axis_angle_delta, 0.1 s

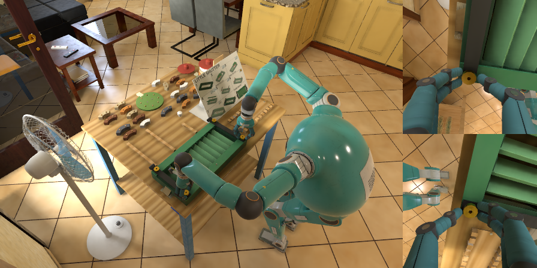R 395 67 81, 0 0 -100, 98 20 0, 27, tips 0 -23 146, 12 21 146, -12 21 146. L 442 514 80, 0 0 -100, 0 -100 0, 27, tips 0 23 145, 12 -21 146, -12 -22 146. Base. Camera 45 954 1122, 39 -55 -74, -82 -58 0

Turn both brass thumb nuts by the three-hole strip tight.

right position: 0.1 -0.1 0.0; rotation: -0.02 -0.01 1.00 27.0; gripper: 2.8; thumb: 0.0 -0.1 0.0; index: 0.0 0.1 0.1; middle: 0.0 0.0 0.0
left position: 0.1 0.0 0.0; rotation: 0.02 0.01 1.00 26.5; gripper: 2.7; thumb: 0.0 0.0 0.0; index: 0.0 0.0 0.0; middle: 0.0 0.0 0.0
base: 0.0 0.0 0.0
